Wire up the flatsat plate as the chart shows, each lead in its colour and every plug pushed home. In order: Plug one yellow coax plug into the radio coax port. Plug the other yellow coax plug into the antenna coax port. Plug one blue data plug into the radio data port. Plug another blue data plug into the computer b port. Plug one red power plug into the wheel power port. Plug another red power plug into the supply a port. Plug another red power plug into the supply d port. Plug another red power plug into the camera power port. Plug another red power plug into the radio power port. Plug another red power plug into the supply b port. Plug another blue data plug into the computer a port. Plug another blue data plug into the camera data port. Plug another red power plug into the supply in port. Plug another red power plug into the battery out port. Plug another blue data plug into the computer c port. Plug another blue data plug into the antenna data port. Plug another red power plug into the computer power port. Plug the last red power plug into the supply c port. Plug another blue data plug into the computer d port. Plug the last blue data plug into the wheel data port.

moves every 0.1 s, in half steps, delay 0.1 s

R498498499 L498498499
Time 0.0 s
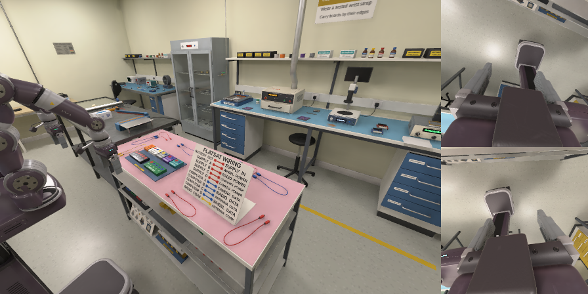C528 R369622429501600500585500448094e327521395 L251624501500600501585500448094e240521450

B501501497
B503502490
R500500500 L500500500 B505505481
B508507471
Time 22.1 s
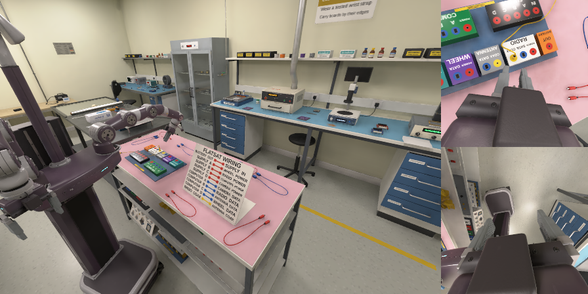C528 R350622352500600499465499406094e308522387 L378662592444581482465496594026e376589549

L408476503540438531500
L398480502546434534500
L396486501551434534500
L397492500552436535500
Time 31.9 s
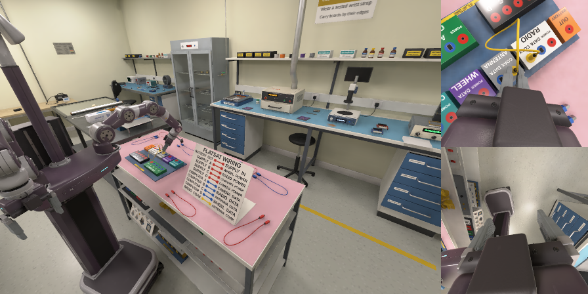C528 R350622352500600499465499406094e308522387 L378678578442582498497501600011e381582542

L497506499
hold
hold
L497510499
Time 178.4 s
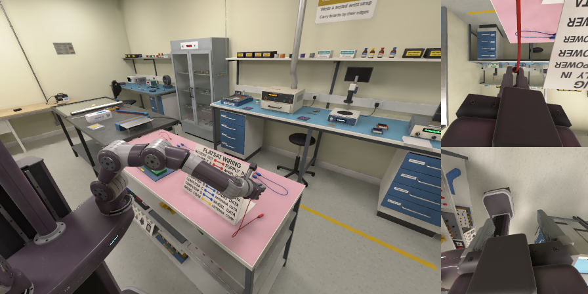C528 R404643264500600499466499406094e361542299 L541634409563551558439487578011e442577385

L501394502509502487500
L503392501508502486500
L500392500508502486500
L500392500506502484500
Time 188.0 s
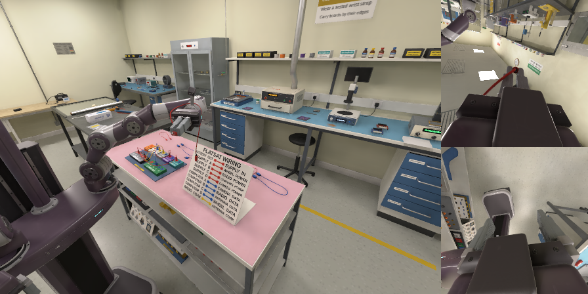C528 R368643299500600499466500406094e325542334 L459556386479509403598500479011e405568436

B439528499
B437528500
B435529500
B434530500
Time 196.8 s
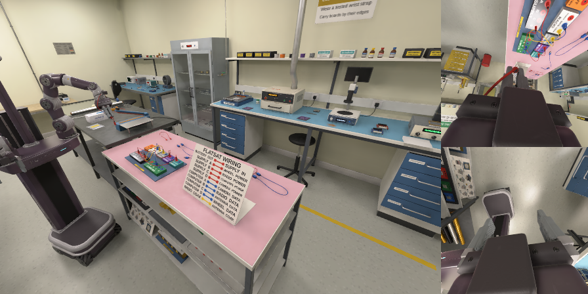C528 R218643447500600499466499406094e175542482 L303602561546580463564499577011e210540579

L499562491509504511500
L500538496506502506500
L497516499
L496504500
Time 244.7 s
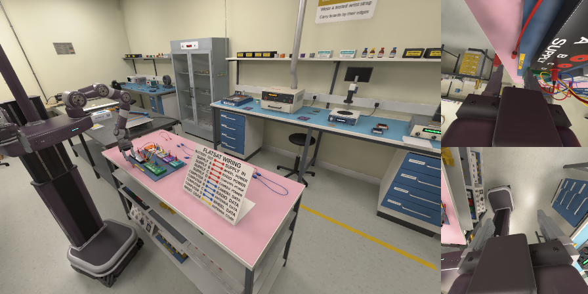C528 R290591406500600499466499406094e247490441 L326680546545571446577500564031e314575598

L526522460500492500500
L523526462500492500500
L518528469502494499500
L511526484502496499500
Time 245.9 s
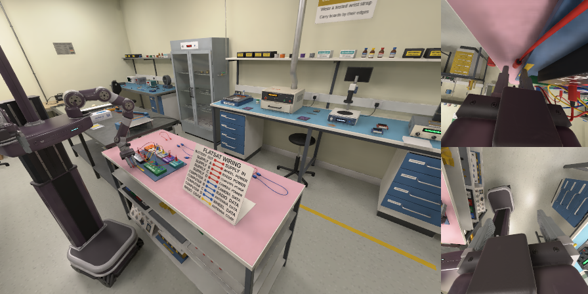C528 R289591406500600499466500406094e247490441 L332689536550570449572499569026e324586585

L492500491499500503500
L485500484
L479502478
L476502477
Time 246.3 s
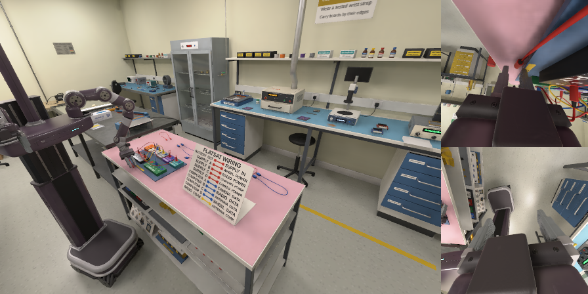C528 R290591407500600499466499406094e247490441 L331689535549570449572500569026e324587584

L480504480
L489500490
L490488504
L488476515
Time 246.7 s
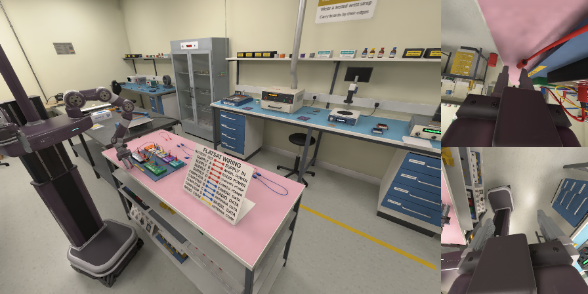C528 R290591406500600499466499406094e247490441 L328689533550570449572499569026e324588584

L491478513
hold
hold
hold
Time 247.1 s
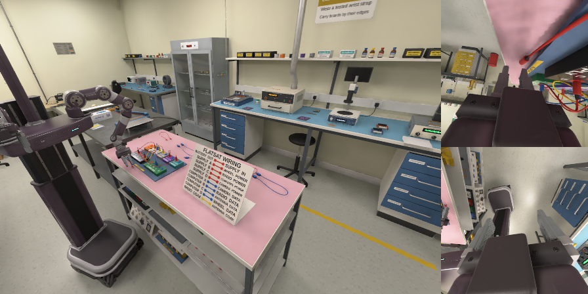C528 R290591406500600499466499406094e247490441 L327686535549571449572500569026e321585588

hold
hold
L504500507
L508502512
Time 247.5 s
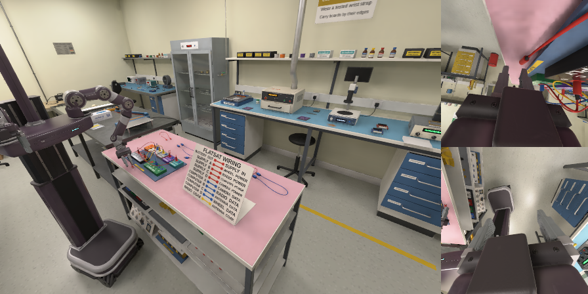C528 R290591406500600499466499406094e247490441 L327686535549571449572500569026e321585588

L508502509
L506500506
hold
hold
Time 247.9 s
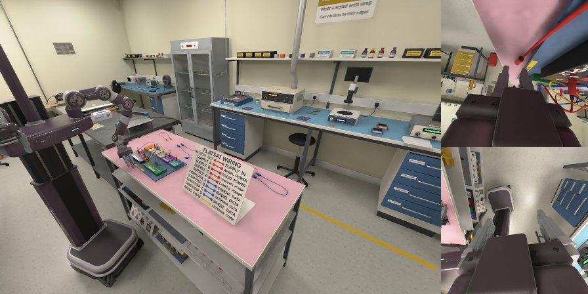C528 R290591406500600499466499406094e247490441 L328686537549571449572500569026e321584588

hold
L506506491
L513512487
L511514488
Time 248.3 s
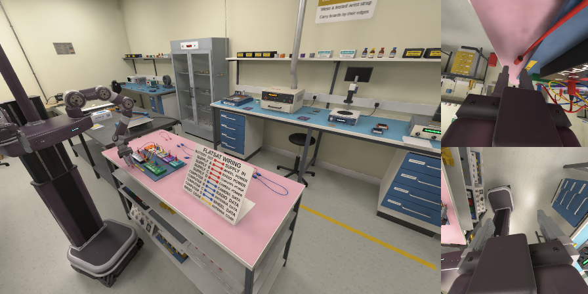C528 R290591406500600499466499406094e247490441 L329687536549571449572500569026e322584587

L505514492
L497512495
L493510497
L493512497
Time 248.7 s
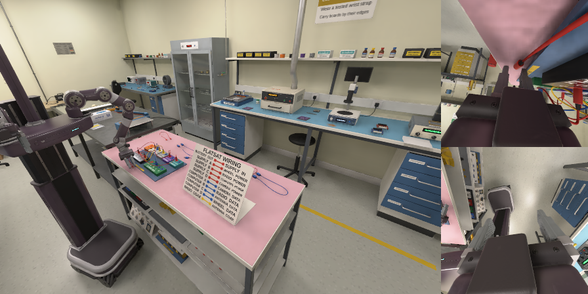C528 R290591406500600499466499406094e247490441 L331690535549571449572500569026e324587584

L496512498
L499506498
hold
hold
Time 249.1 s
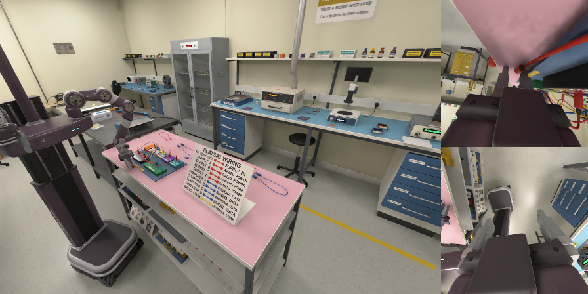C528 R290591406500600499466499406094e247490441 L330691534549570449572500569026e324589584

hold
L501502497
L501500497500500500474
hold
L499498498
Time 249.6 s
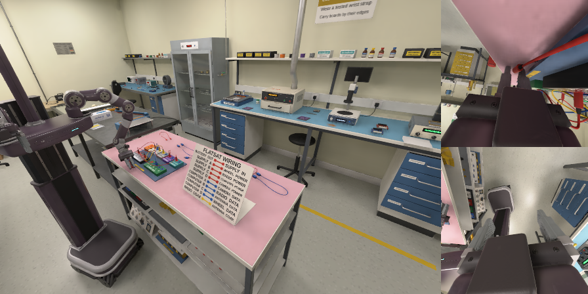C528 R290591406500600499466499406094e247490441 L330691534550570449572499569012e324589584

hold
L499500498
L494500494
L492498491500500500514
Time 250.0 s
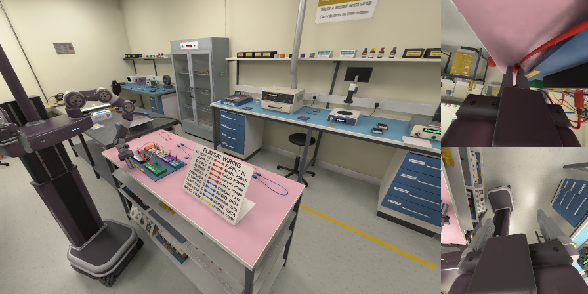C528 R290591406500600499466499406094e247490441 L330691534550570449572499569011e324589584

L492500491499500503512
hold
L498498497500500500500
L496498498
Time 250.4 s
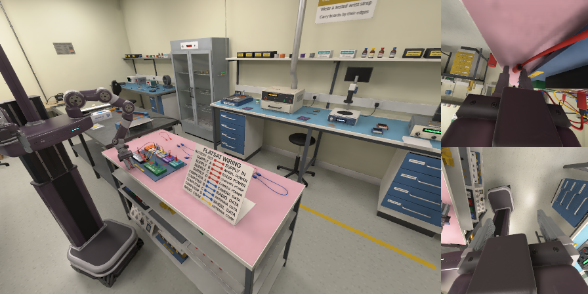C528 R290591406500600499466499406094e247490441 L329691533549571449572500569023e324589583

L490498506
L483498513
L481498515
L484498512
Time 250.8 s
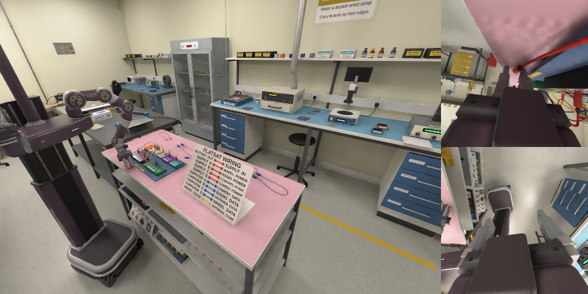C528 R290591406500600499466500406094e247490441 L327691535549571449572500569023e321590586

L490500506
hold
hold
hold
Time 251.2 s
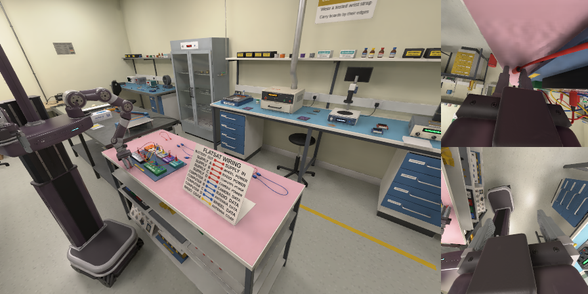C528 R290591406500600499466499406094e247490441 L325691536549571449572500569023e317590589

hold
L497498502500514500500
L494498506500524500500
L496500505500518500500
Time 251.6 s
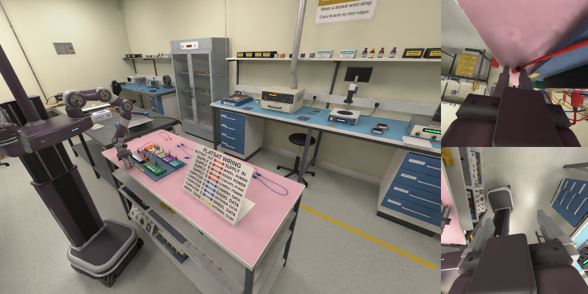C528 R290591406500600499466499406094e247490441 L325691537546571446576500564023e318589590

L498500501500508500500
hold
hold
L500498500500500500477
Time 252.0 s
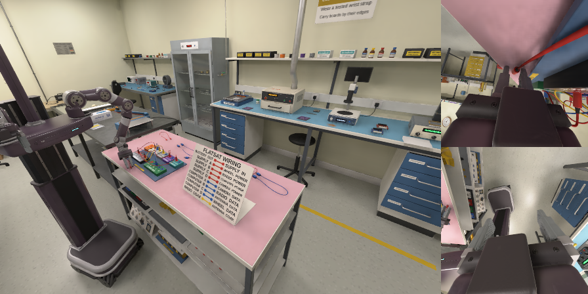C528 R290591406500600499466499406094e247490441 L325692537542571443580500560023e318588591

hold
hold
hold
hold
hold
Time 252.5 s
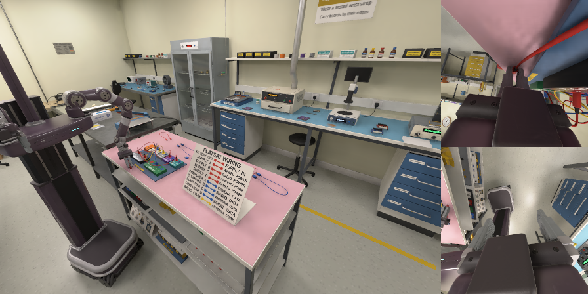C528 R290591406500600499466499406094e247490441 L325691537542571443580500560011e318588591

L499488498
L497474499
L498456501502498499500
L501442502503498498500
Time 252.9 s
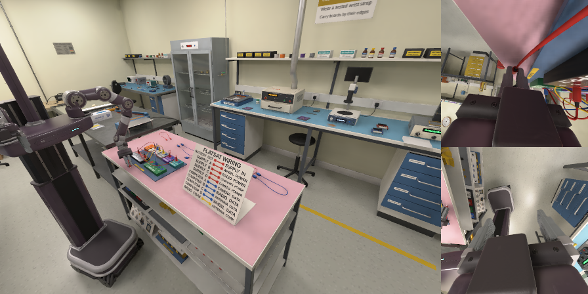C528 R290591406500600499466499406094e247490441 L325688537542571444580500560011e318585591

L500436504511498495500
L502438511519498493500
L502442515528502492500
L502446515537510491500
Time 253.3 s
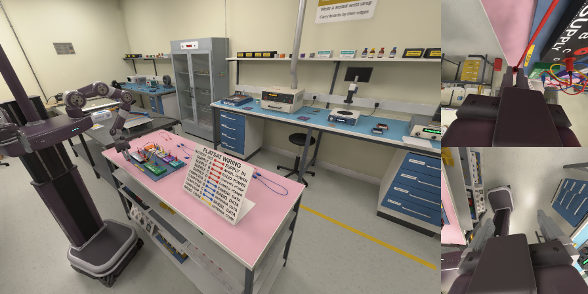C528 R290591406500600499466499406094e247490441 L325675540546575452579490561011e320573592

L501446516547518492500
L500448519552526493500
Re500502500 L501450523558536494500e546430431
L503454527561542495500
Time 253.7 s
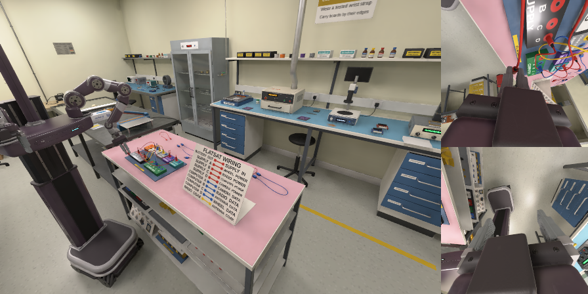C528 R290591406500600499466499406094e247490441 L326664544546585473585467541011e326558583

L505466537564542497500
L506480551569538496500
L508490561573538499500
L511496569575540502500
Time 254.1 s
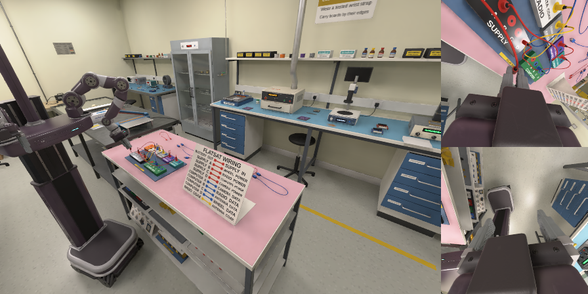C528 R290591406500600499466499406094e247491441 L327657552544590502590456496011e333547568

L511502569575540507500
L510508565577540510500
L509520556574540512500
L507532545568536514500
